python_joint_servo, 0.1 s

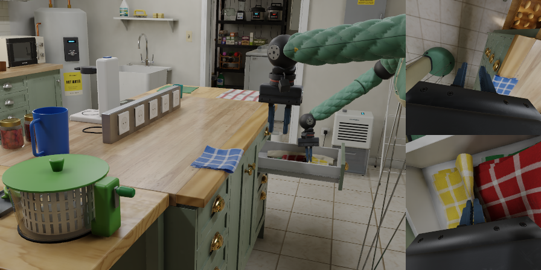R joints 14 65 -55 96 75 -59 -72, 487 -479 671, -15 23 -96, 99 8 -14, 4. L joints 74 95 -86 124 85 -80 -60, 509 574 1110, 0 0 -100, 100 0 0, 28. Torso joints 855. Base. Camera 348 1647 1400, 32 -90 -28, -94 -34 2
right.servo_j([0.238, 1.130, -0.963, 1.680, 1.301, -1.031, -1.252])
right.gripper.move(0.004)
left.servo_j([1.298, 1.663, -1.493, 2.172, 1.480, -1.394, -1.050])
left.gripper.move(0.028)
torso.move(0.855)
base.move(0.000, 0.000, 0.000)

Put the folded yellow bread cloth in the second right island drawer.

right.servo_j([0.244, 1.109, -0.965, 1.651, 1.295, -1.032, -1.263])
right.gripper.move(0.000)
